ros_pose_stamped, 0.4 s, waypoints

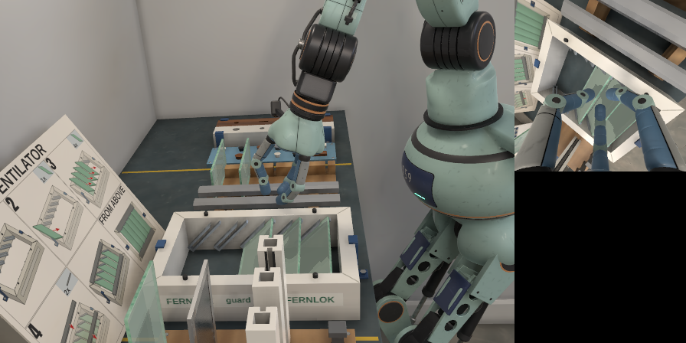R 429 219 134, 36 -10 -93, -88 29 -37, 20, tips 0 -18 147, 16 9 147, -16 9 147. Base. Camera 617 1056 586, -16 -89 -43, -97 22 -8
pose: {position: {x: 0.4292, y: 0.2191, z: 0.1343}, orientation: {x: -0.578, y: 0.794, z: -0.148, w: 0.118}}
gripper: {position: 0.0204}
thumb: {thumb_x: 0.0000, thumb_y: -0.0180, thumb_z: 0.1465}
index: {index_x: 0.0158, index_y: 0.0093, index_z: 0.1470}
middle: {middle_x: -0.0158, middle_y: 0.0090, middle_z: 0.1469}
base: {forward: 0.0000, left: 0.0000, turn_left: 0.000}

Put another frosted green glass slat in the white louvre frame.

pose: {position: {x: 0.4323, y: 0.0645, z: 0.1386}, orientation: {x: -0.584, y: 0.809, z: -0.053, w: 0.040}}
gripper: {position: 0.0210}
thumb: {thumb_x: 0.0000, thumb_y: -0.0181, thumb_z: 0.1468}
index: {index_x: 0.0163, index_y: 0.0093, index_z: 0.1470}
middle: {middle_x: -0.0163, middle_y: 0.0094, middle_z: 0.1468}
base: {forward: 0.0001, left: 0.0001, turn_left: 0.000}
